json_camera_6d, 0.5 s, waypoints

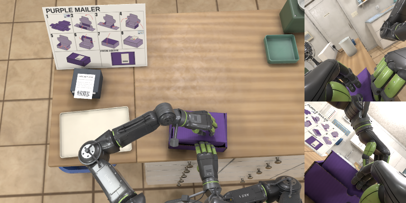R 183 197 1323, -7 -37 93, -10 -92 -38, 35, tips 15 21 125, 21 73 125, 4 70 125, -12 72 122, -28 75 109. L 212 123 1299, 35 44 83, -94 19 30, 9, tips 14 -35 124, 21 -60 126, 4 -60 125, -13 -60 122, -28 -62 110. Base. Camera 2286, 0 -37 -93
{"right": {"position": [0.183, 0.197, 1.323], "rotation": [-0.992, 0.122, -0.025, -0.104, -0.920, -0.378], "gripper": 0.035, "thumb": [0.015, 0.021, 0.125], "index": [0.021, 0.073, 0.125], "middle": [0.004, 0.070, 0.125], "ring": [-0.012, 0.072, 0.122], "little": [-0.028, 0.075, 0.109]}, "left": {"position": [0.212, 0.123, 1.299], "rotation": [0.030, 0.879, -0.477, -0.935, 0.193, 0.297], "gripper": 0.009, "thumb": [0.014, -0.035, 0.124], "index": [0.021, -0.060, 0.126], "middle": [0.004, -0.060, 0.125], "ring": [-0.013, -0.060, 0.122], "little": [-0.028, -0.062, 0.110]}, "base": [0.000, 0.000, 0.000]}

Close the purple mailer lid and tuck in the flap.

{"right": {"position": [0.184, 0.195, 1.323], "rotation": [-0.992, 0.122, -0.025, -0.104, -0.919, -0.380], "gripper": 0.040, "thumb": [0.015, 0.021, 0.125], "index": [0.021, 0.073, 0.125], "middle": [0.004, 0.078, 0.127], "ring": [-0.012, 0.073, 0.122], "little": [-0.027, 0.074, 0.109]}, "left": {"position": [0.213, 0.125, 1.302], "rotation": [0.028, 0.876, -0.481, -0.935, 0.193, 0.296], "gripper": 0.014, "thumb": [0.019, -0.031, 0.125], "index": [0.022, -0.060, 0.126], "middle": [0.004, -0.060, 0.126], "ring": [-0.012, -0.060, 0.122], "little": [-0.028, -0.062, 0.110]}, "base": [0.000, 0.000, 0.000]}
